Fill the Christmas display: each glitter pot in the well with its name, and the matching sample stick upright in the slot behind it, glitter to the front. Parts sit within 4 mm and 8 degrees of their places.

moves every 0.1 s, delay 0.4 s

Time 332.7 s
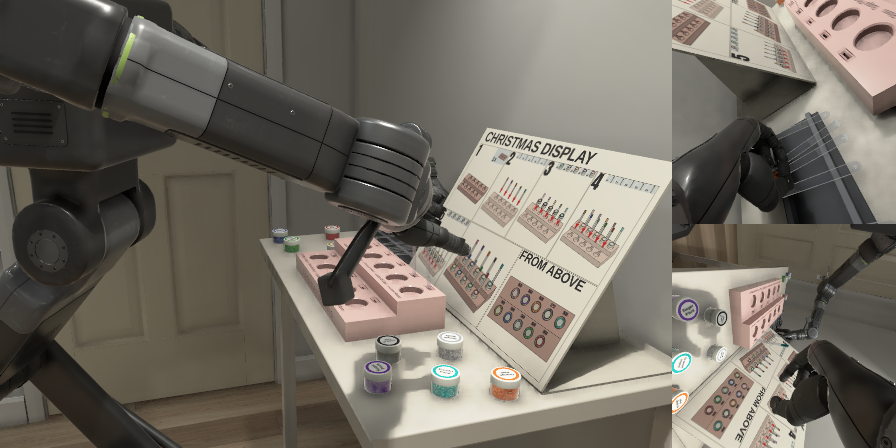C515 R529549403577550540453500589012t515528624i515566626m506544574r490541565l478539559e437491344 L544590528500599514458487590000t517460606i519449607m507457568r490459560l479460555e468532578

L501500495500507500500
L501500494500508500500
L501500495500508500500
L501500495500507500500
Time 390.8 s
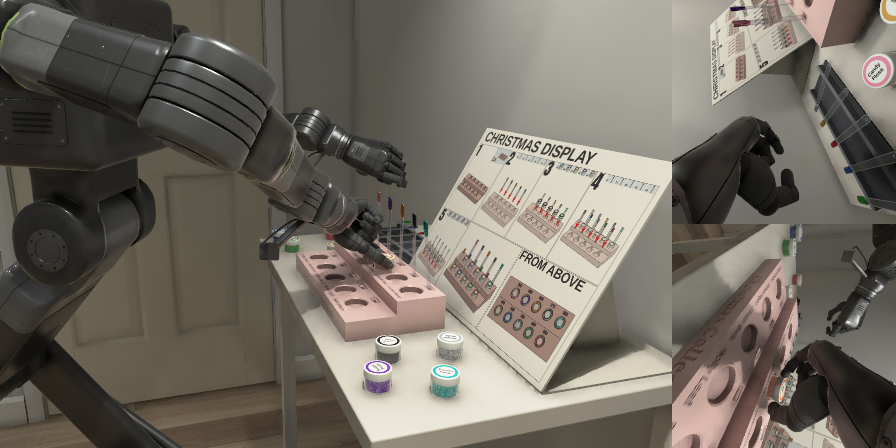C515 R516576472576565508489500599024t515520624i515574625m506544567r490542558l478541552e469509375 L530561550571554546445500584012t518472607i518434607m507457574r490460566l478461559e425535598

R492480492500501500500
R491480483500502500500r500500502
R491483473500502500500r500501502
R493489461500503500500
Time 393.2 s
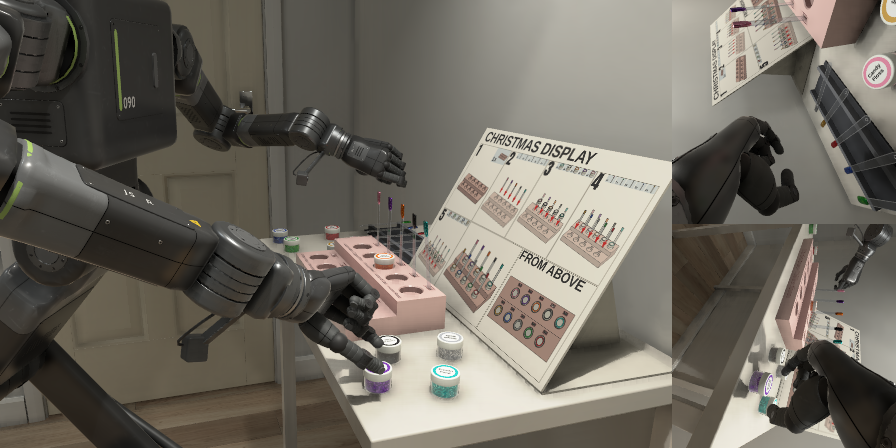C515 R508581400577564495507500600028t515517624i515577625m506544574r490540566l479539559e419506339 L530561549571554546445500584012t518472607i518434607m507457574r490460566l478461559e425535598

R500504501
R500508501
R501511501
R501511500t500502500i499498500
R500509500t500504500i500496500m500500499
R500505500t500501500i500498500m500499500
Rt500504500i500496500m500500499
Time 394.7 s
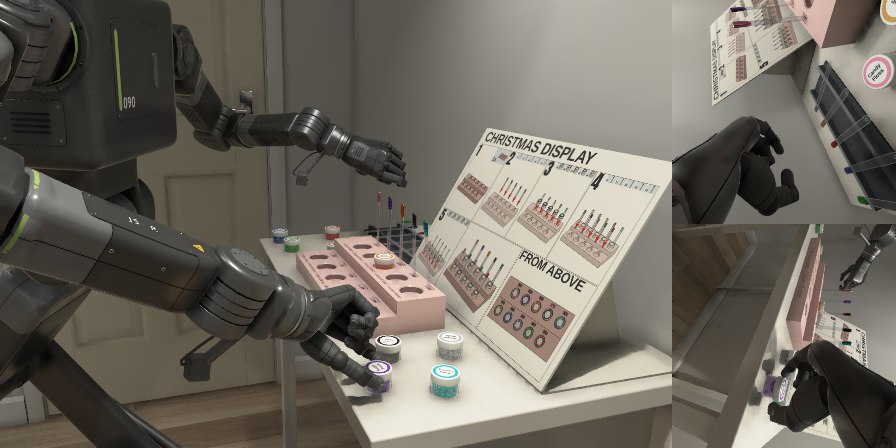C515 R508587400576564495507500600021t515522624i515571626m506543574r490540566l479539559e419511340 L530561549571554546445500584012t518472607i518434607m507457574r490460566l478461559e425535598

Rt501509498i501491497m500500497r500500497l500501498
Rt501514497i501488497l501500497
R500498500i501489497m500500497
R500494500t501514497i502487497m500500497r500500497l501500497
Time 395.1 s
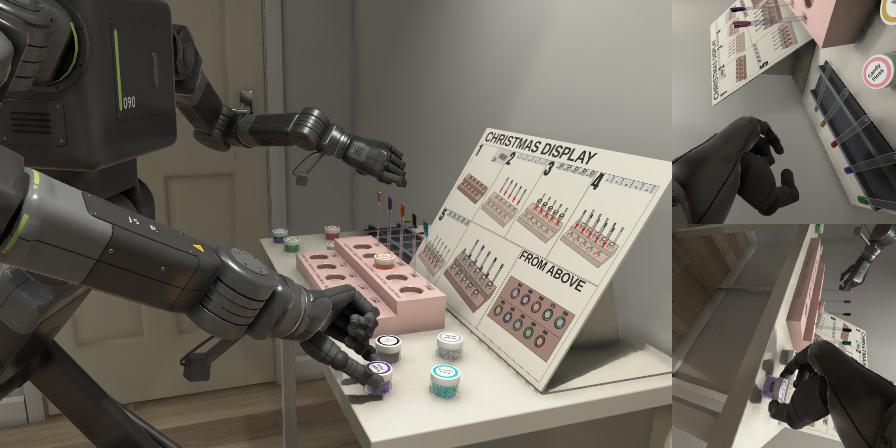C515 R508587400576564495507500600019t515522625i515568626m506543574r490540566l479539559e419511340 L530561549571554546445500584012t518472607i518434607m507457574r490460566l478461559e425535598

R500487502i502487497m500500497
R500480505m500500497r500500497l500500498
R499475513m500500497r500500497l500500498
R499474523
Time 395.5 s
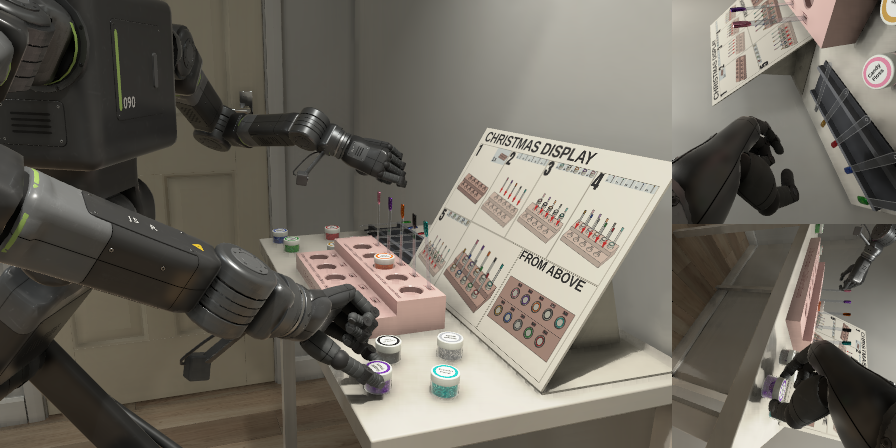C515 R508586400577564495507500600017t515524624i515568625m506544571r490540563l479539556e419511340 L530561549571554546445500584012t518472607i518434607m507457574r490460566l478461559e425535598

R499476535m500500497r500501497l500501498
R499479545e530488508
R499484550m500500497l500501498e536493512
R500485554m500501498r499501499l500501499e540499516
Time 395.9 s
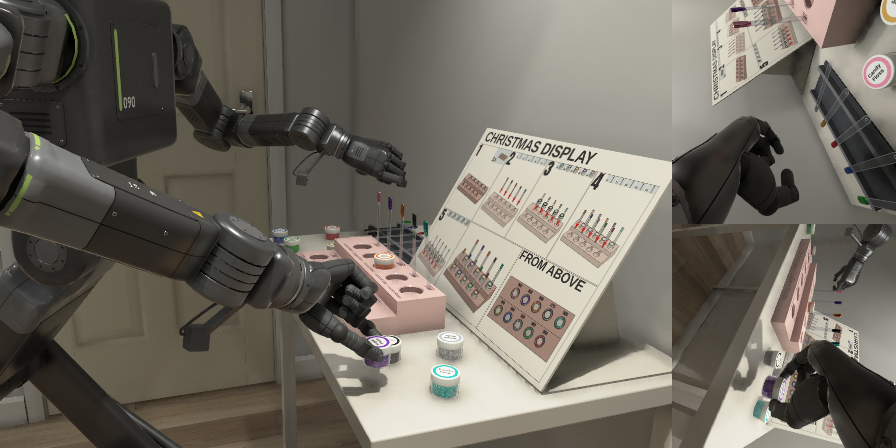C515 R508578404577564495507500600017t515524624i516568625m506544567r491540560l479539554e420505339 L530561549571554546445500584012t518472607i518434607m507457574r490460566l478461559e425535598

R500488555
R501489555
R501489555m500501499r500501499l500501499
R501490555
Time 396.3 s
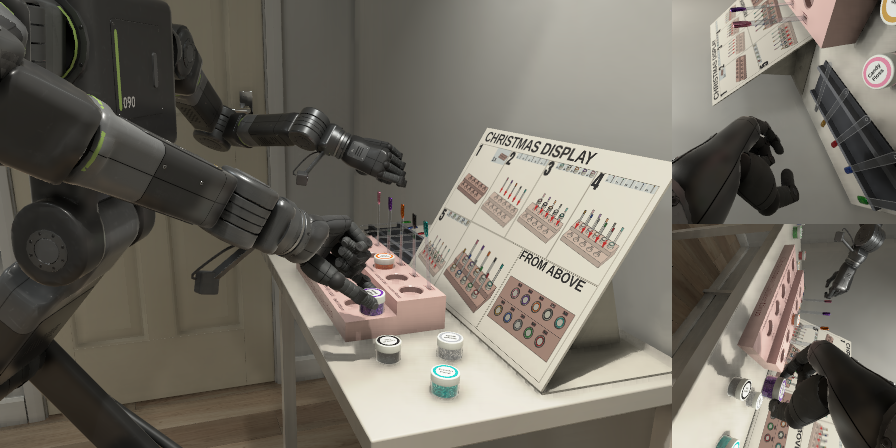C515 R507570425576564495507500600017t515524624i515568625m506544564r491541557l479540552e435500344 L530561549571554546445500584012t518472607i518434607m507457574r490460566l478461559e425535598

R501491555e544505539
R502492554e541504543
R503494554e538506546
R504497554e534508549
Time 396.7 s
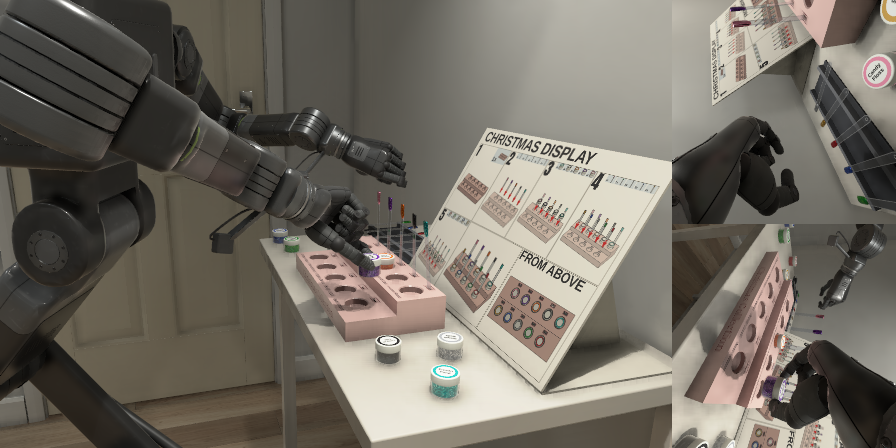C515 R507565448576564495507500600018t515524624i515568625m506545563r490542556l478542551e454503356 L530561549571554546445500584012t518472607i518434607m507457574r490460566l478461559e425535598

R504502549
R505507542
R505513530
R505517517
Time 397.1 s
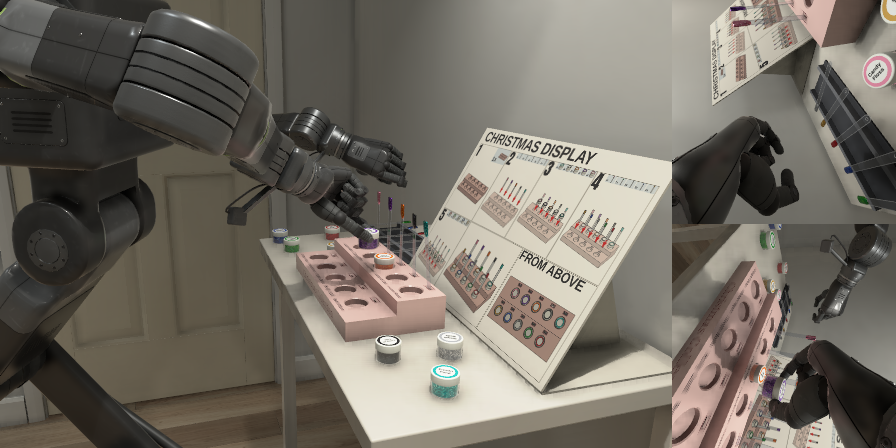C515 R509564471576564495507500600018t515524624i515568625m506545562r490542556l478542551e470506375 L530562550571554546445500584012t518472607i518434607m507457574r490460566l478461559e425536598

R503517507
R501514502
R500508500
hold
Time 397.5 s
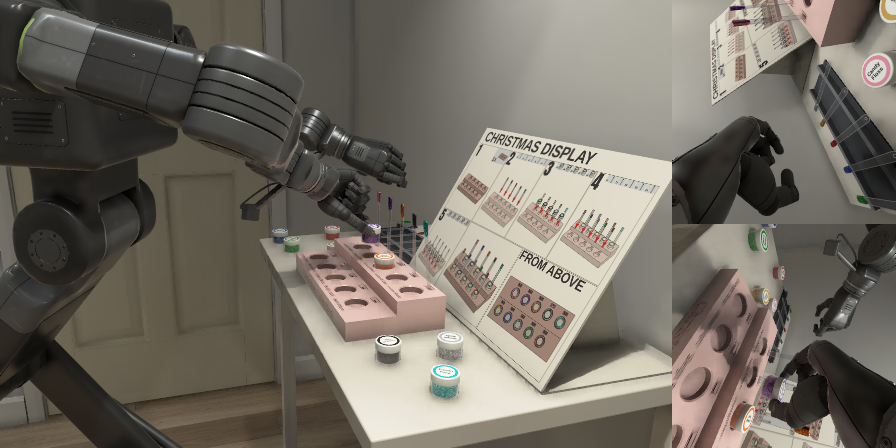C515 R511568485576564495507500600018t515524624i515568625m506545562r490542556l478542551e475512388 L530561550571554546445500584012t518472607i518434607m507457574r490460566l478461559e425535598

R499500499
hold
hold
hold
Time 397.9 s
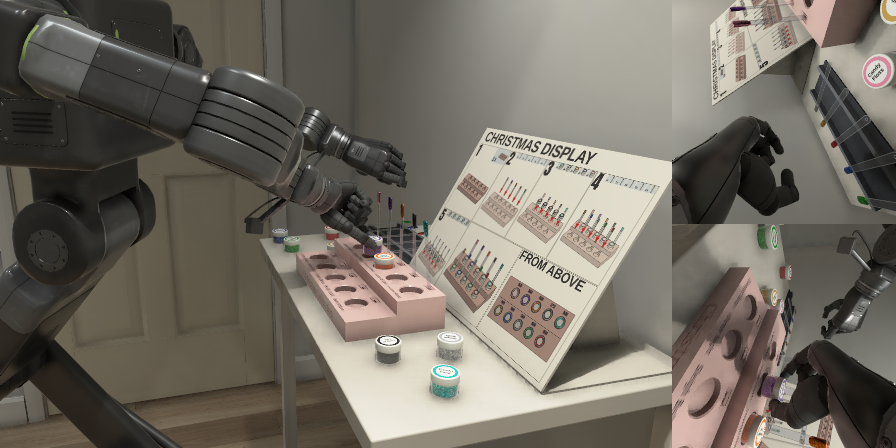C515 R511573486576564495507500600018t515524624i515568625m506545562r490542556l478542551e474515389 L530561549571554546445501584012t518472607i518434607m507457574r490460566l478461559e425535598

hold
R500499498
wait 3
R500500500
hold
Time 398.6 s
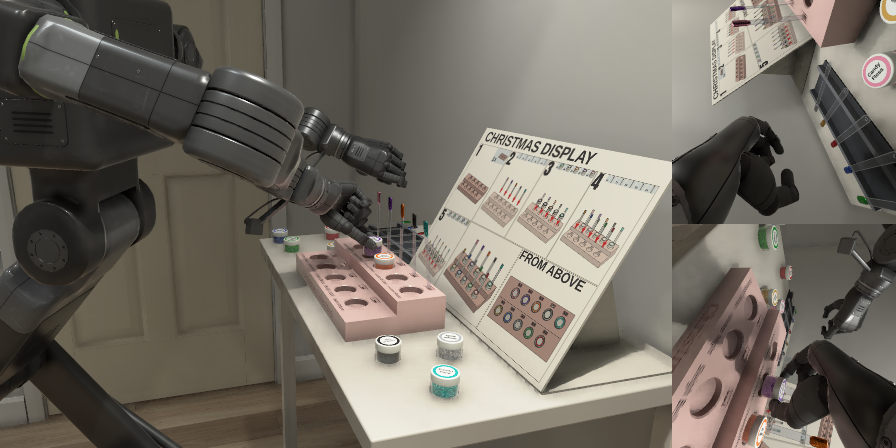C515 R511573485576564495507500600018t515524624i515568625m506545562r490542556l478542551e474515389 L530561550571554546445500584012t518472607i518434607m507457574r490460566l478461559e425535598

R500502501
R500504500
R499505500e501500503
R499505499e501500502
R500504499e500502501
R500505499
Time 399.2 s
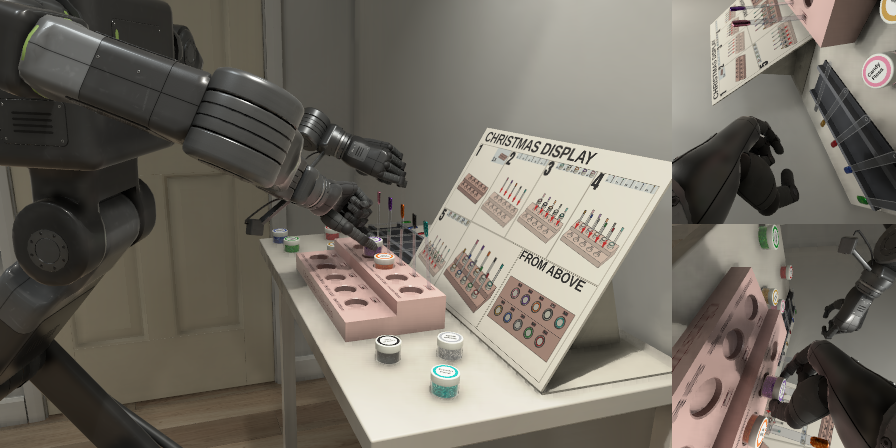C515 R512573486576564495507500600018t515524624i515568625m506545562r490542556l478542551e474516389 L530561550571554546445500584012t518472607i518434607m507457574r490460566l478461559e425535598

R499503499
R499501500
R500499499
hold
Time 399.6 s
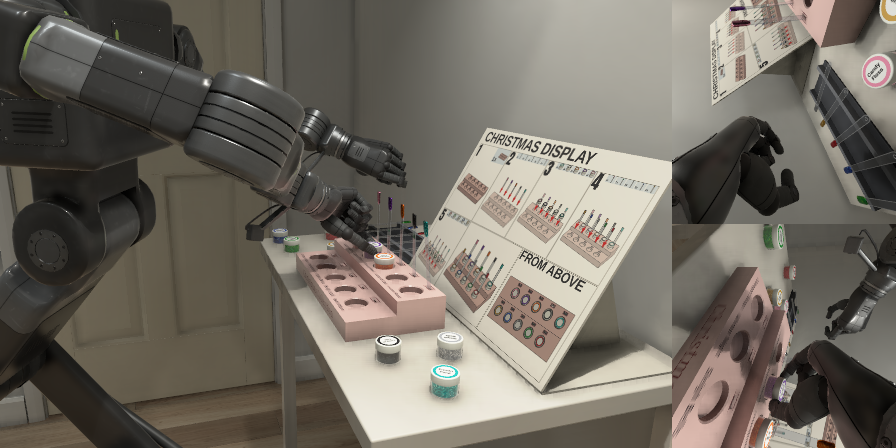C515 R512576486576564495507500600018t515524624i515568625m506545562r490542556l478542551e474517390 L530561550571554546445500584012t518472607i518434607m507457574r490460566l478461559e425535598

hold
hold
hold
hold
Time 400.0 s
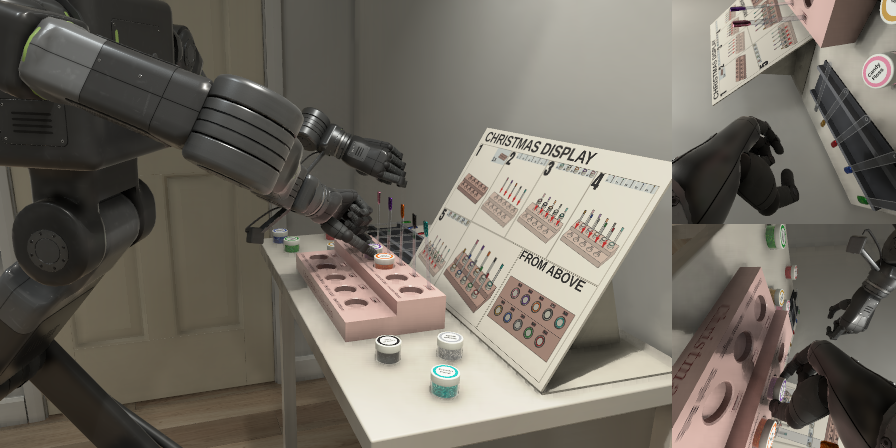C515 R512576486576564495507500600019t515523624i515569626m506545562r490543556l478542551e474517390 L530561550571554546445500584012t518472607i518434607m507457574r490460566l478461559e425535598

Rt501508498i501492498r500501500
Rt500501500i500499500r500501500
Rt500499500i500501500r500499500
Rt500498500i500501500r500499500
Rt500498500i500502500
R499499500t500497500i500502500
Rt500496500i500505500m500499503r500499502l500499502
Rt500498500m500498507r500499503l500499503
R500499499i500503500m500498508r500499508l501498506
Rm500499507l500500504
R499498499m500500505l500500502
R497494499r500500502l500500502
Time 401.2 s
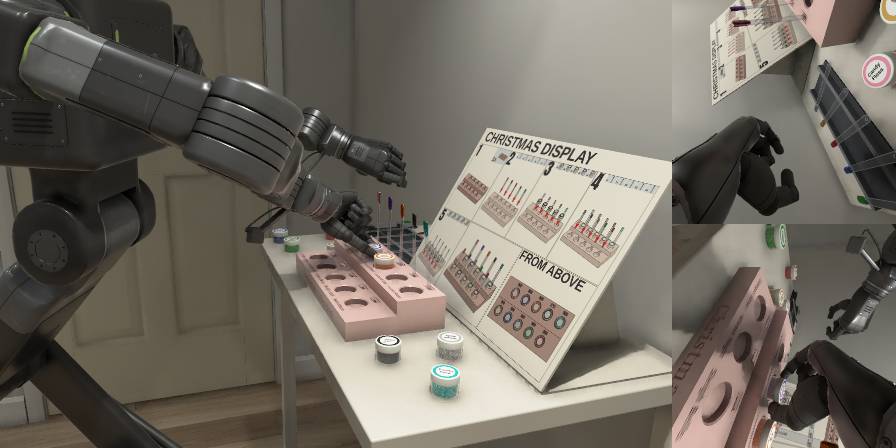C515 R512576486576564495507500600025t515519624i515573626m506545564r490541557l478541552e474517390 L530561550571554546445500584012t518472607i518434607m507457574r490460566l478461559e425535598

R496488498500499500500t500498500i500502500m500501502r500500502
R494482495500497501500
R493479488500495501500m500500501l500500502
R494481477500493500500
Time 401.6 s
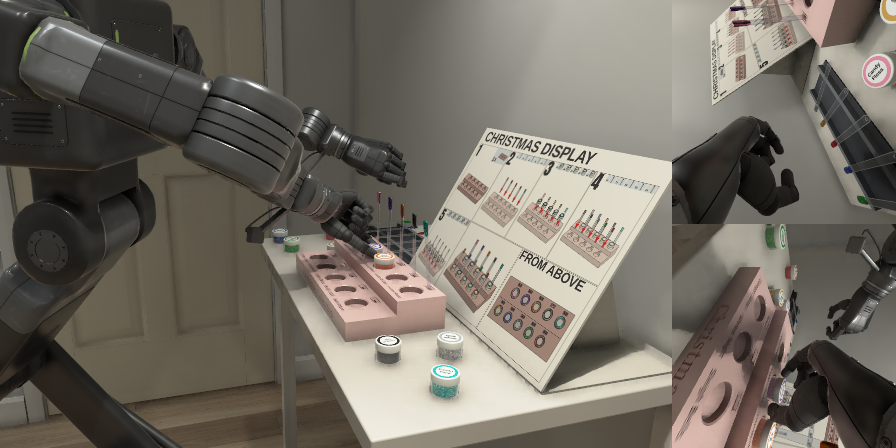C515 R511576486576564495507500600025t515519624i515575626m506543572r490540564l478540556e474517390 L530561550571554546445500584012t518472607i518434607m507457574r490460566l478461559e425535598

R496486465500490500500
R499493455500488500500l501499501e478474454
R501498448500487500500e471474451
R503502445500487500500e468477456
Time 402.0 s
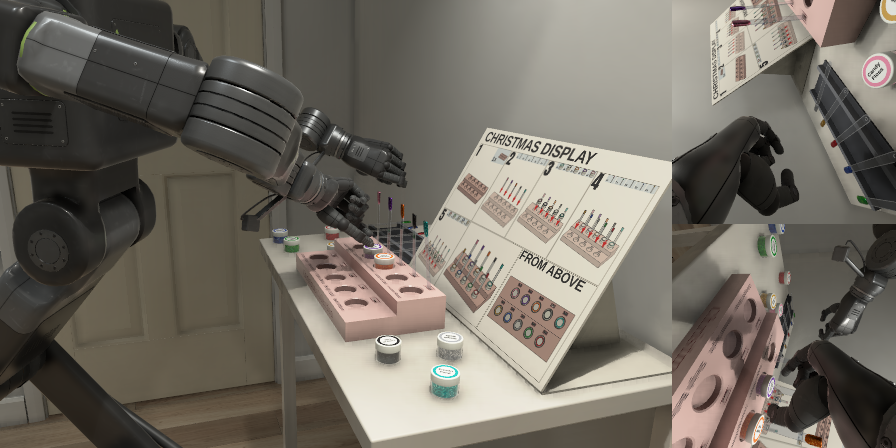C515 R509569483576565499501500600028t515518624i515577626m506544574r490540566l478540558e473510383 L530561550571554546445501584012t518472607i518434607m507457574r490460566l478461559e425535598

R504504444500486500500
R505506443500486501500
R505507443500486501500
R505508444500486501500
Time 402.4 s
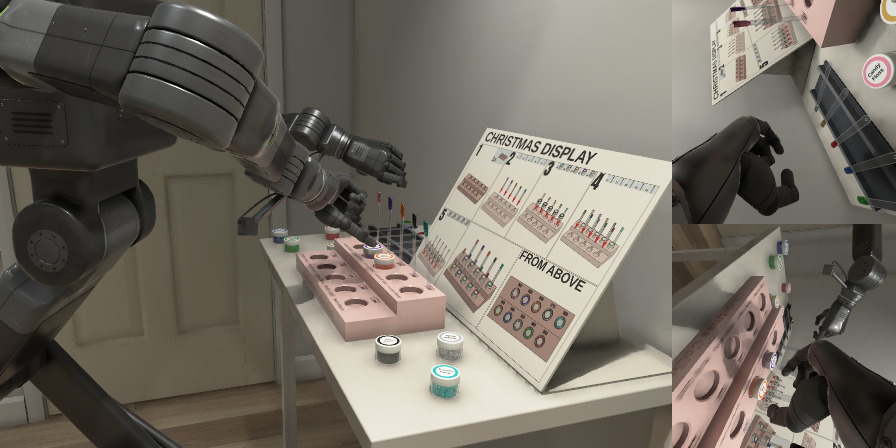C515 R509567465576564512484500599028t515517624i515577626m506543574r490540566l479539560e462500363 L530561549571554546445501584012t518472607i518434607m507457574r490460566l478461559e425535598

R505510445500486500500
R505513447499486500500
R504516452499487500500
R504519461499489501500e496514498
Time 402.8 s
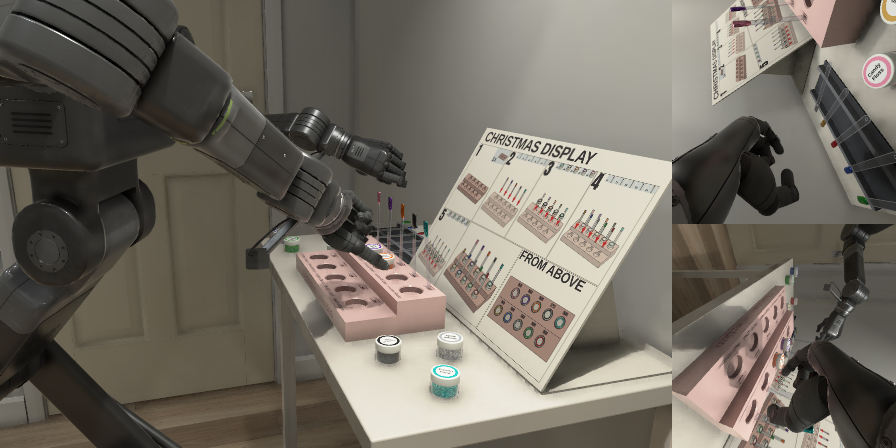C515 R510569442572564527465500594028t515517624i515577626m506543574r490540566l479539560e450493352 L530561549571554546445501584012t518472607i518434607m507457574r490460566l478461559e425535598

R503521472500491501500
R502517484500494500500
R501512493500496500500
hold
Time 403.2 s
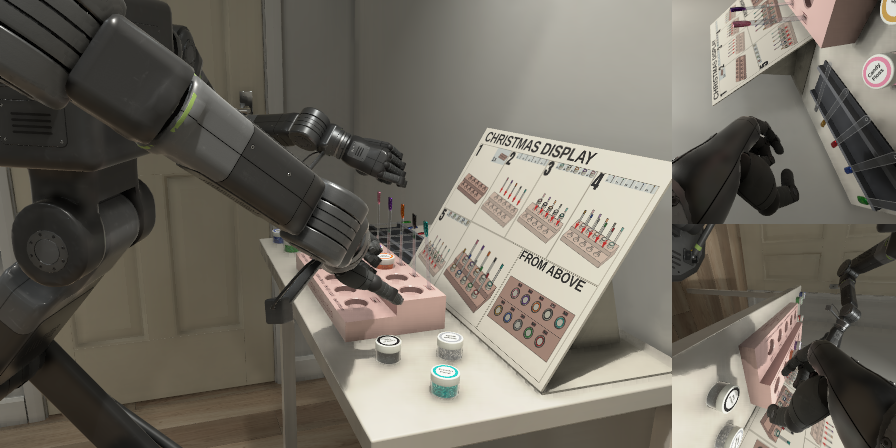C515 R512573424566564539449500586028t515517624i515577626m506543574r490540566l479539560e446493349 L530561549571554546445500584012t518472607i518434607m507457574r490460566l478461559e425535598

hold
hold
hold
hold
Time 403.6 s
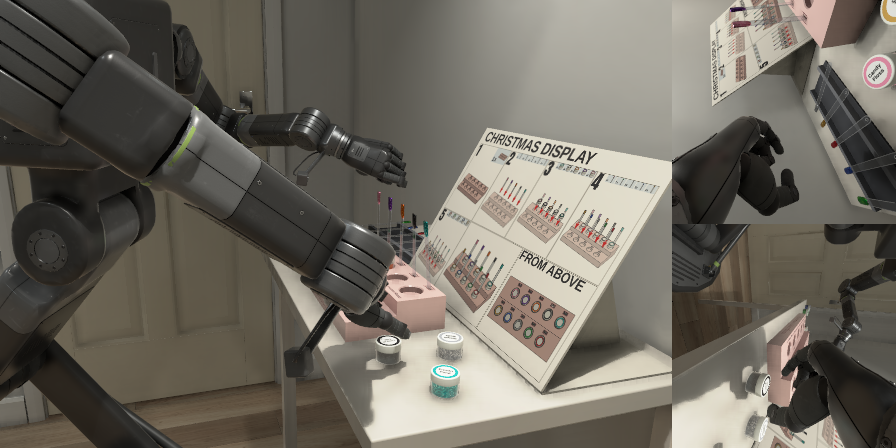C515 R512581416561565546441499580028t515517624i515577626m506543574r490540566l479539560e446499350 L530561549571554546445500584012t518472607i518434607m507457574r490460566l478461559e425535598

hold
hold
R501500500
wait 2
R499499500
hold
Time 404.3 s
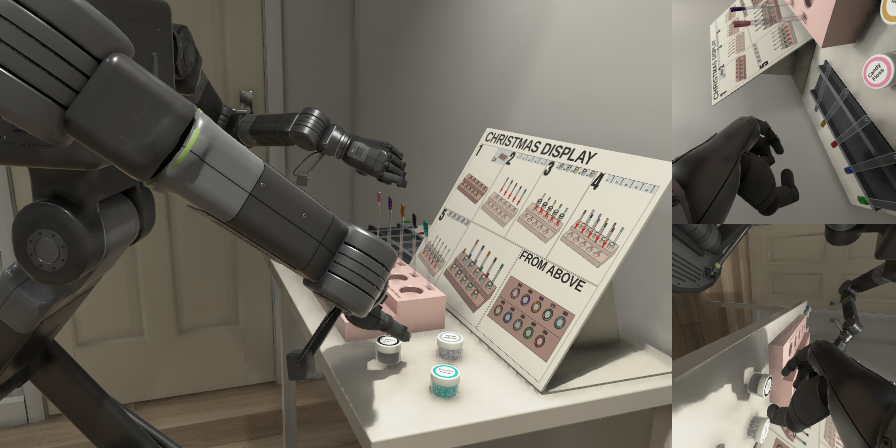C515 R513581416561565545441500581028t515517624i515577626m506543574r490540566l479539560e446499350 L530561549571554546445500584012t518472607i518434607m507457574r490460566l478461559e425535598

R499501500
R500505500
R500509500
R500511500
R499510499t500502500i500497500
R499507500499500499500t501507499i501493499m500500498r500500499l500500499
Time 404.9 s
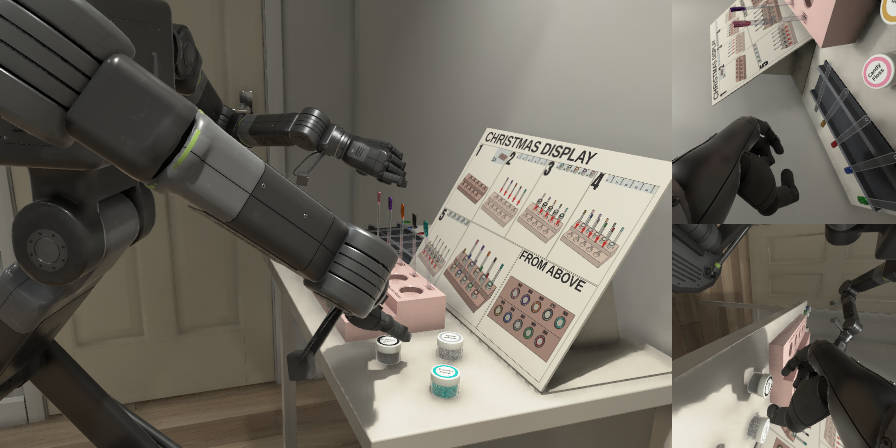C515 R513582417561565545441500581028t515517624i515577626m506543574r490540566l479539560e447500350 L530561549571554546445500584012t518472607i518434607m507457574r490460566l478461559e425535598

R499505500t500501500i500499500m500501500r499500500l500500499
R500502500500500500500i500501500m500500501l500501500
Rm500500501r500500501l500500501
hold
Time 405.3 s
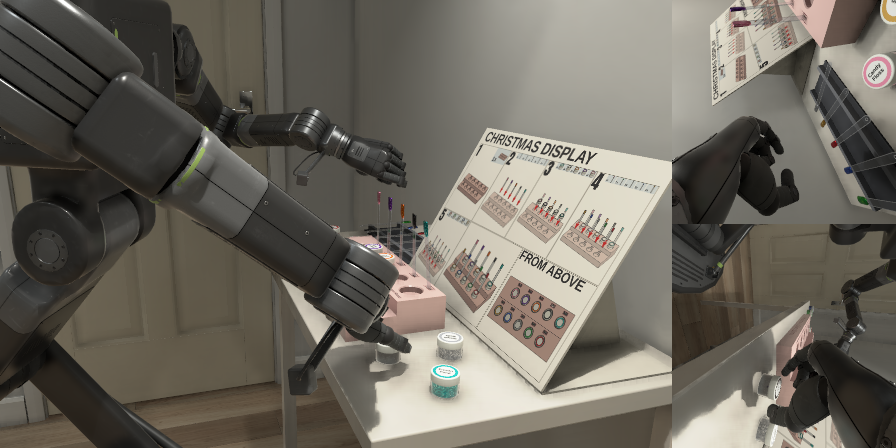C515 R513586416561565545441500581027t515518624i515575626m506543574r490540566l479539560e447503351 L530561549571554546445500584012t518472607i518434607m507457574r490460566l478461559e425535598

Rt500504500i500495500
Rt500505500
Rt500505500i499495500
Rt500505500i499495500
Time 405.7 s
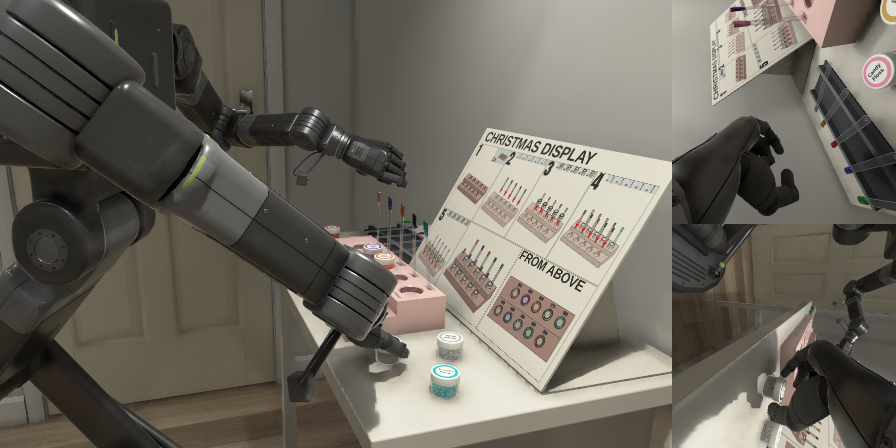C515 R513587416561565545441500581026t515519624i515575626m506543574r490540566l479539560e448503351 L530561549571554546445500584012t518472607i518434607m507457574r490460566l478461559e425535598

Rt500504500i500495500
Rt501502499i501496499r500500499l500500499
Rt501507498i502491497m500500498r500500498l500500498
Rt501512497i502487496m500500497r500500497l501500497
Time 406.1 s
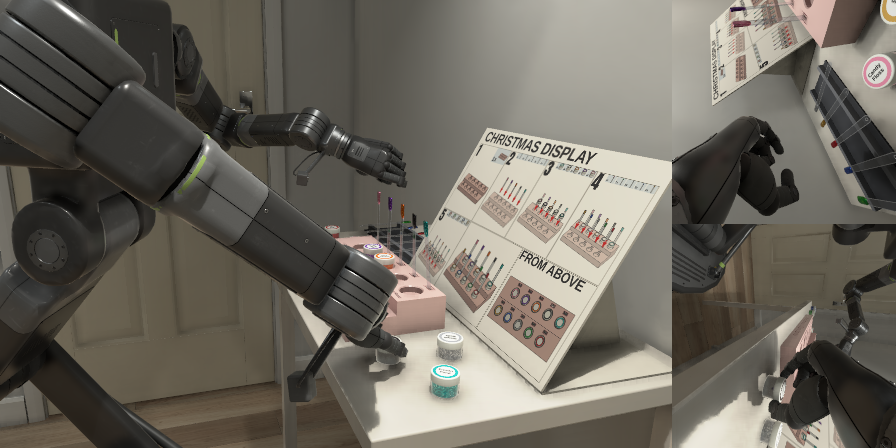C515 R513587416561565545441500581019t515523624i515570626m506543574r490540566l479539560e448503351 L530561549571554546445500584012t518472607i518434607m507457574r490460566l478461559e425535598

R500497500t500513497m500500497r500500497
R500494500m500500497r500500497l501501497
R499488501t501513497m500500497r500500497
R498479505m500500497r500500497l500500498
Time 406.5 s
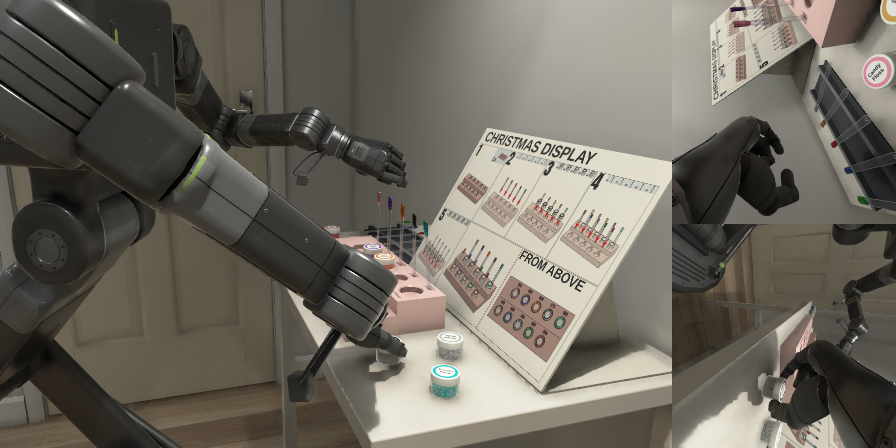C515 R513587416561565545441500581017t515523624i516568625m506543572r490540565l479539558e448503351 L530561549571554546445500584012t518472607i518434607m507457574r490460566l478461559e425535598

R498471512m500500497r500500497l500500498
R498466522
R499467532m500500497r500501497l500501498
R501472542
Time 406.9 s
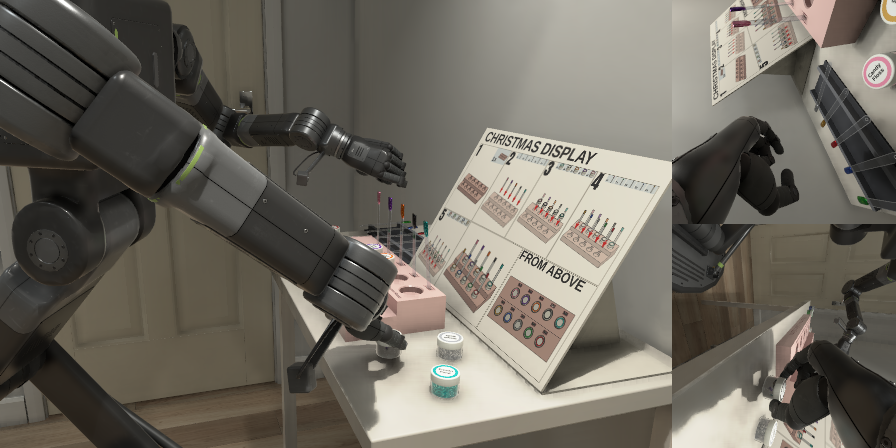C515 R513582417562565545441500581017t515524624i516568625m507544569r490540561l479540555e447500350 L530561549571554546445500584012t518472607i518434607m507457574r490460566l478461559e425535598

R505479547m500500497l500501498e523485517
R510486551m500501498r499501498
R513492551
R513499546
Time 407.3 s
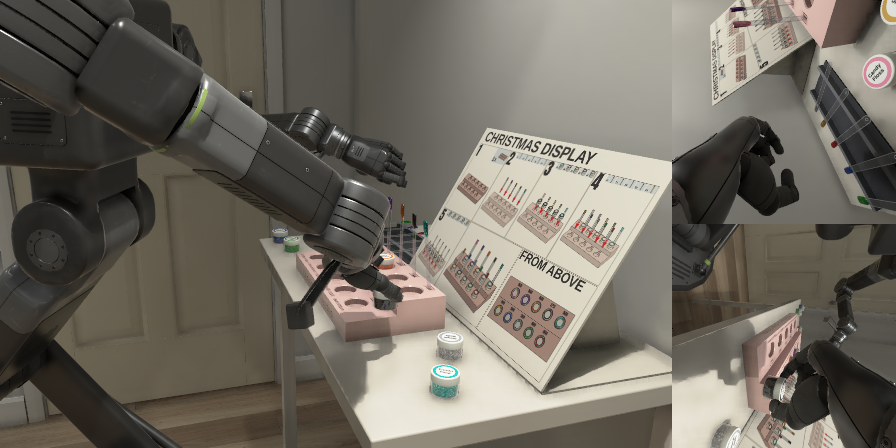C515 R512570429562565545441500581017t515524624i516568625m507544565r491541558l479540553e449493351 L530561549571554546445500584012t518472607i518434607m507457574r490460566l478461559e425535598

R511505537
R508511525i501489498m500501499r500502499l500501499
R504514515
R502512506
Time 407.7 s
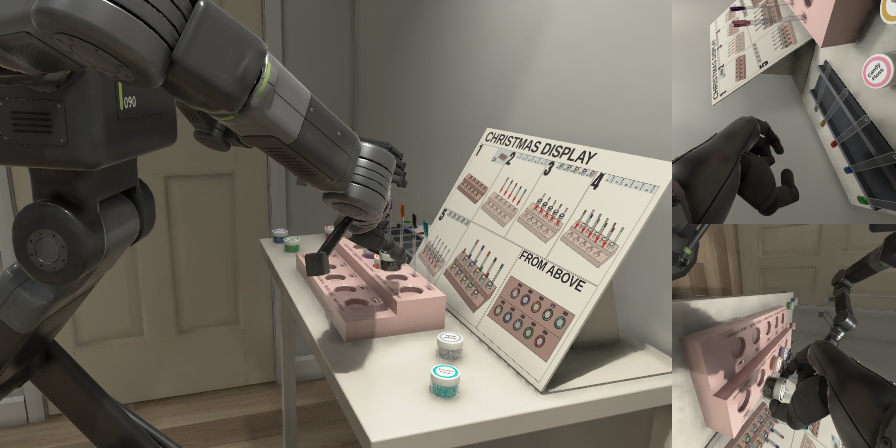C515 R516566448561565545441500581017t515524624i516568625m507544564r490541556l478541552e458490359 L530561550571554546445500584012t518472607i518434607m507457574r490460566l478461559e425535598

R500508501
hold
R499501498
hold
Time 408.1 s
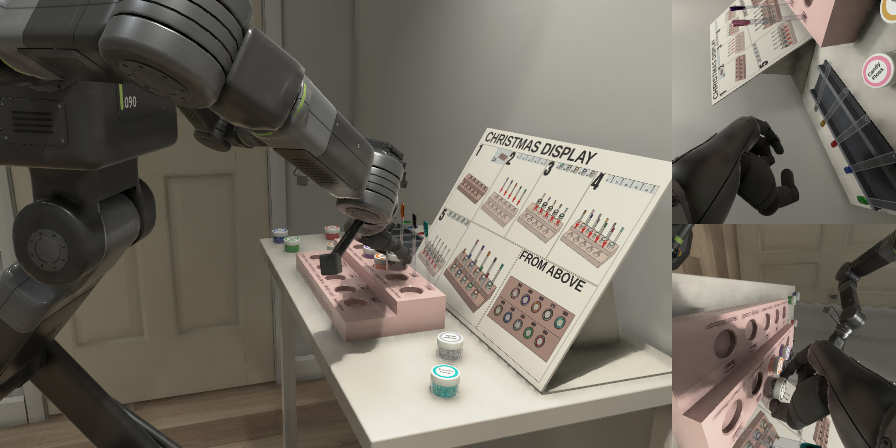C515 R519571458561565545441500581018t515525624i515568625m507545563r490543556l478542551e466494367 L530561550571554546445500584012t518472607i518434607m507457574r490460566l478461559e425535598

hold
hold
hold
hold
R499499499
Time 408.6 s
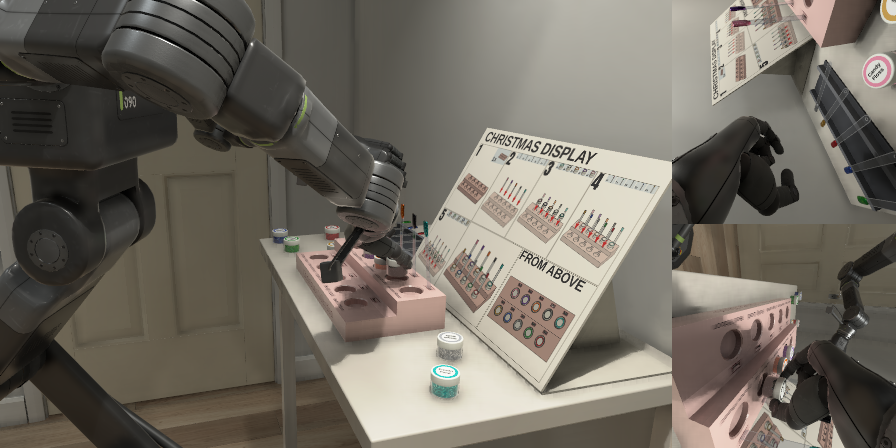C515 R520573458561565545441500581018t515525624i515569625m507545563r490543556l478542551e466496368 L530561550571554546445500584012t518472607i518434607m507457574r490460566l478461559e425535598

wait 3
R499500499
R499501499
R499503500
R499505500
R499505499
R499505499
R500504499
R500504500
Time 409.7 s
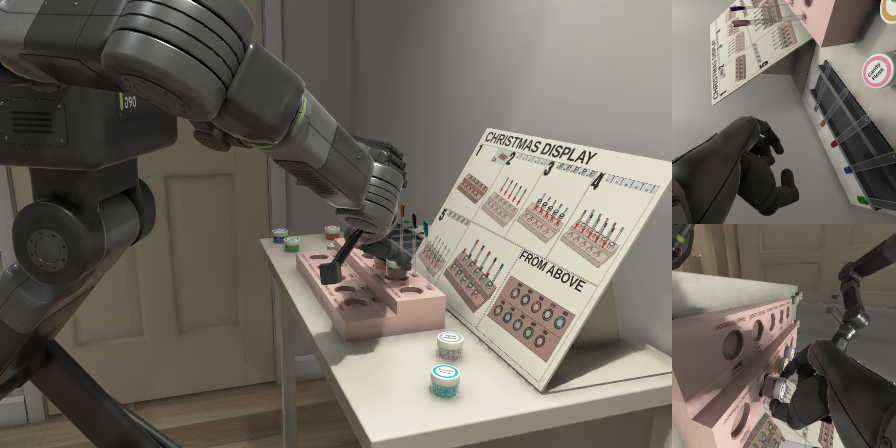C515 R519574458561565545441500581018t515525624i515569625m507545563r490543556l478542551e466498368 L530561550571554546445500584012t518472607i518434607m507457574r490460566l478461559e425535598

R499502500
hold
R499500499
hold
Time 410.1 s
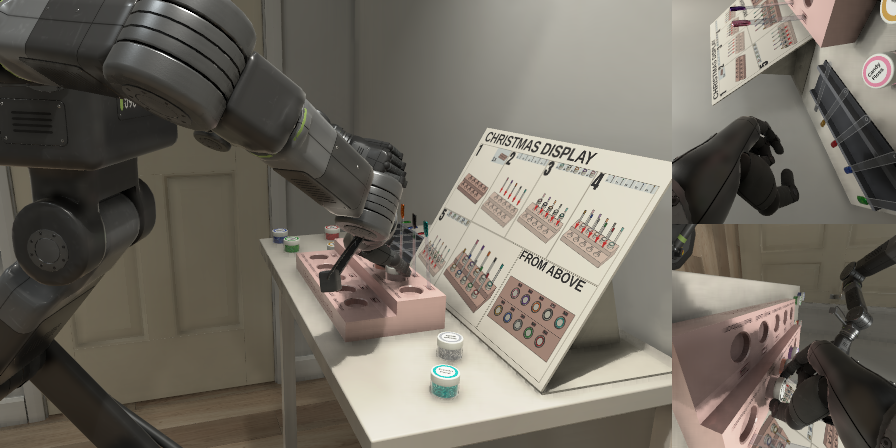C515 R519576458561565545441500581018t515525624i515569625m507545563r490543556l478542551e466499368 L530561550571554546445500584012t518472607i518434607m507457574r490460566l478461559e425535598

hold
hold
hold
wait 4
Rt501506499i501494499
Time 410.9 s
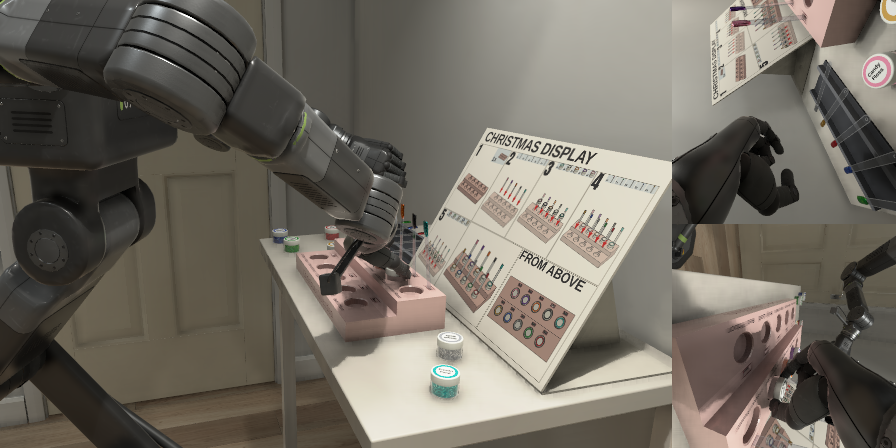C515 R519577458561565545441500581019t515523624i515569626m507545563r490543556l478542551e466500368 L530561550571554546445500584012t518472607i518434607m507457574r490460566l478461559e425535598

Rt500499500i500499500
Ri500501500
Rt500498500i500502500
Rt500498500i500502500
Rt500497500i500503500
Ri500503500
Ri500503500m500499505r500498504l500498504
Rm500498507l500499503
Rm500499508r500498507l501498506
R499496499m500499507r500500504
R497492498r500500503l500500503
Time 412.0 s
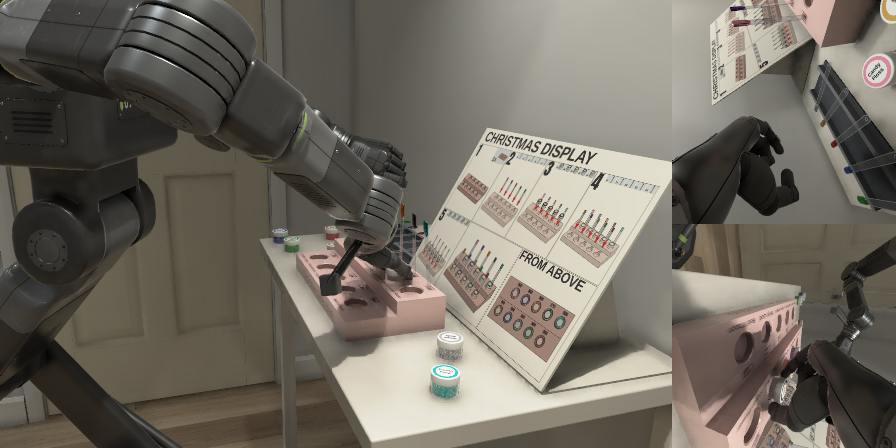C515 R519577458561565545441500581025t514520624i515574626m507545563r490543556l478542551e466500368 L530561550571554546445500584012t518472607i518434607m507457574r490460566l478461559e425535598

R496486494t500497501i500502500r500500502l500500502
R495481489m500500501r500500502l500500502
R496479481r500500502l501499502
R498482471t501499500r500500502
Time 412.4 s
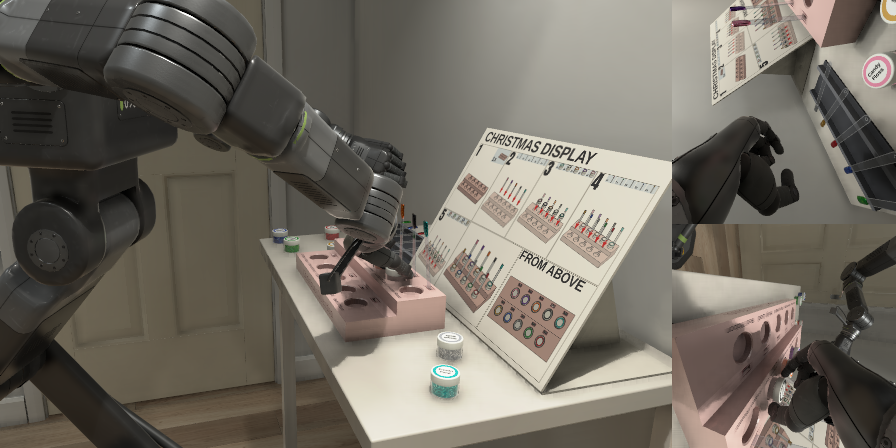C515 R519576458561565545441500581024t514520624i515575626m507543573r490541563l478540557e466499368 L530561550571554546445500584012t518472607i518434607m507457574r490460566l478461559e425535598

R502488461
R506495452r500499501
R508501448m500500501
R510504446
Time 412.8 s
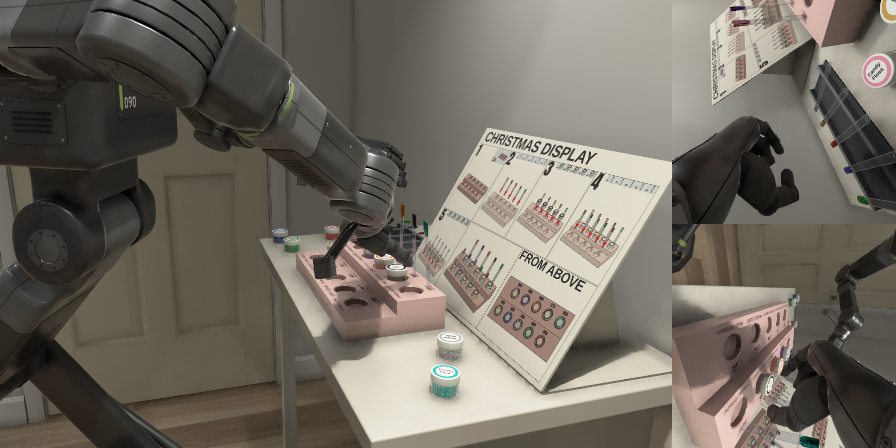C515 R518568451562565545441500581028t514517625i515576626m507543574r490541565l479539559e461492362 L530561550571554546445501584012t518472607i518434607m507457574r490460566l478461559e425535598

R510507445
R511508446
R510510448e495509496
R510512450e498510499
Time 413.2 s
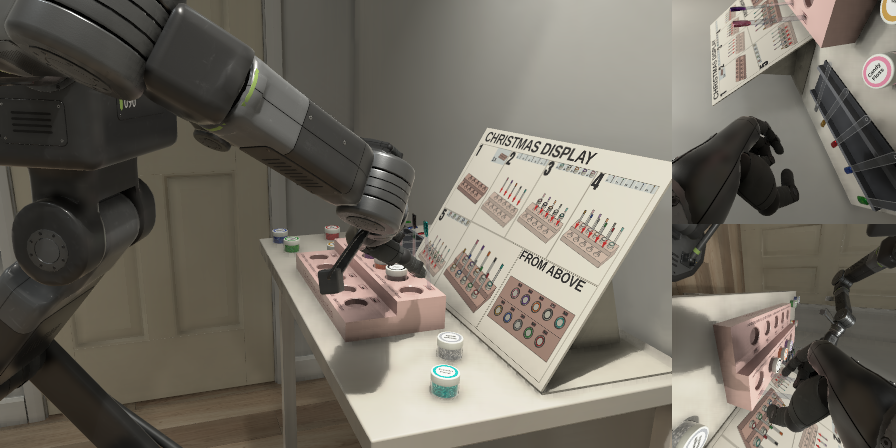C515 R521568430562565545441500581028t515517625i515577626m507543574r490540566l479539559e453493355 L530561549571554546445500584012t518472607i518434607m507457574r490460566l478461559e425535598

R508517456e501513502
R507520465500500499500e504516505
R505520477
R502516488
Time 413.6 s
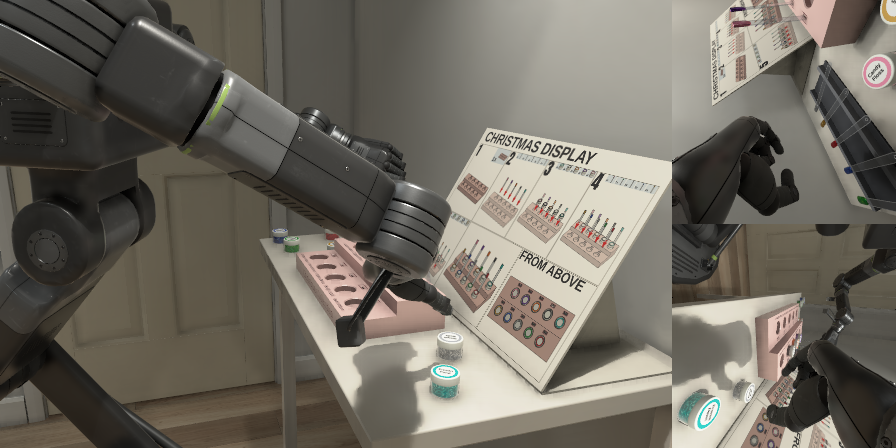C515 R525572408561565545441500580028t515517625i515577626m507543574r490540566l479539559e450497353 L530561549571554546445500584012t518472607i518434607m507457574r490460566l478461559e425535598

R501510495
hold
hold
R499499500
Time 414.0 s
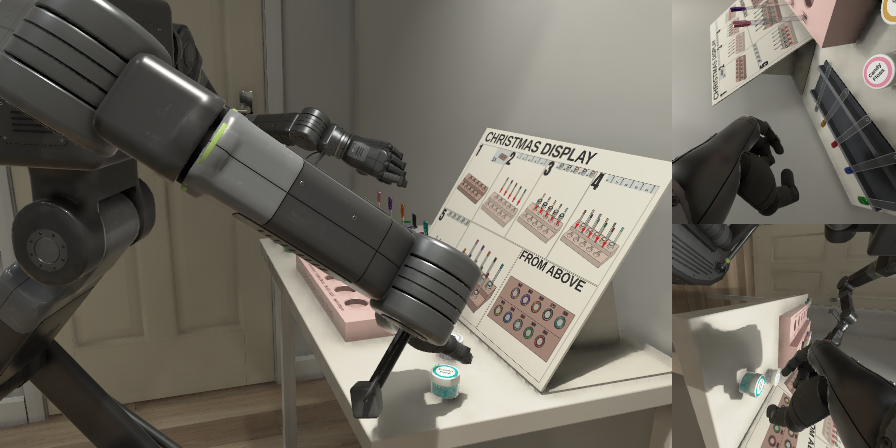C515 R528580397562564546440500580028t515517625i515577626m507543575r490540566l479539559e452503355 L530561549571554546445500584012t518472607i518434607m507457574r490460566l478461559e425535598

hold
R500500500
R500504500
R500508500
R500511500
R500510501t500501500i501498500
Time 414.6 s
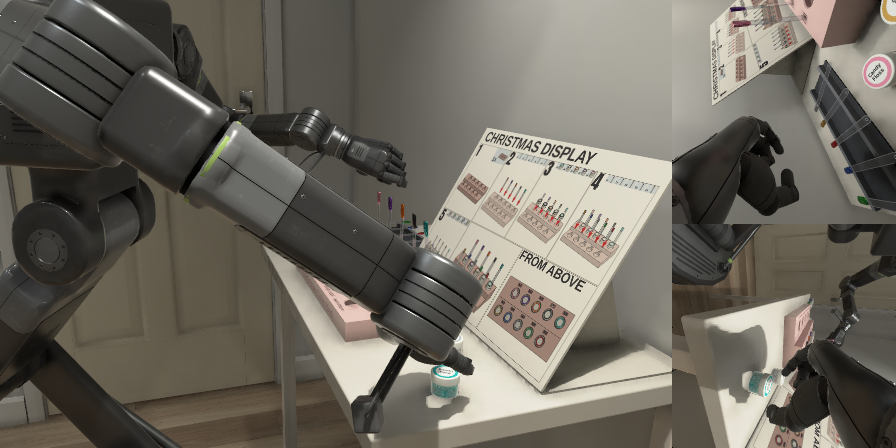C515 R528581397562564545441500580028t515517625i515577626m507543575r490540566l479539559e452504355 L530561549571554546445500584012t518472607i518434607m507457574r490460566l478461559e425535598

R499509500t500505499i501494499m500500499r500500499
R499506500t500502500i500498500m500501500r500500501
Rr500500501
Rr500500501
